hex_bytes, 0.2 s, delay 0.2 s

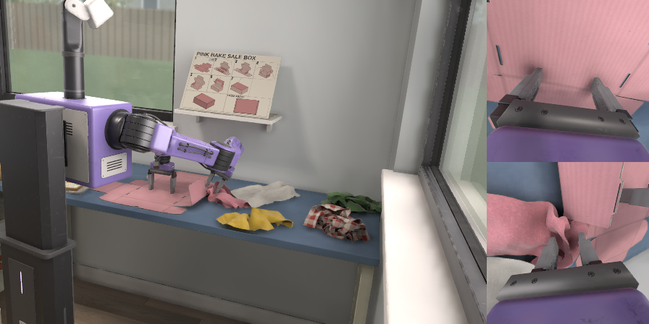R -92 581 1761, -37 91 21, -89 -41 21, 40. L -318 614 1782, 0 100 0, -96 0 29, 94. Base. Camera 629, 2 25 97, 100 -7 0

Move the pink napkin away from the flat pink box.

7FF8077888008008009248007FF80E800800800000800800800
